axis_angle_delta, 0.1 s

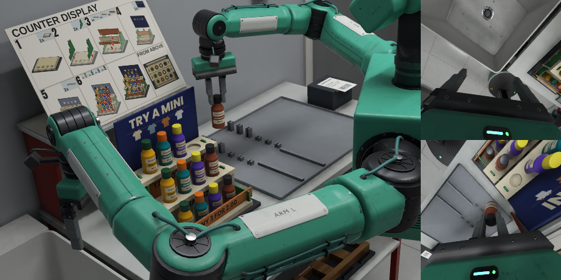R 563 -267 257, -1 -1 -100, 85 53 -1, 23. L 617 343 259, 0 0 -100, 0 -100 0, 110. Base. Camera 35 1181 939, 32 -83 -46, -94 -32 -8

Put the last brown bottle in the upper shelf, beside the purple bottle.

right position: 1.9 5.8 1.3; rotation: 0.04 0.01 1.00 18.5; gripper: 0.0
left position: 0.0 0.0 0.0
base: 0.0 0.0 0.0
